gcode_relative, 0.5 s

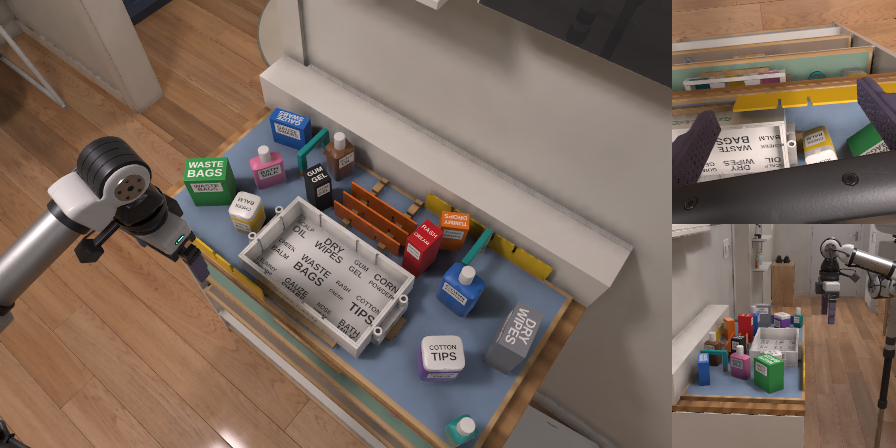R 531 299 211, 0 0 -100, 0 100 0, 110. Base. Camera 373 -124 908, 42 29 -86, 52 -85 -3

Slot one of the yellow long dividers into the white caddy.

M100 (base) 43.7 90.1 -4.1
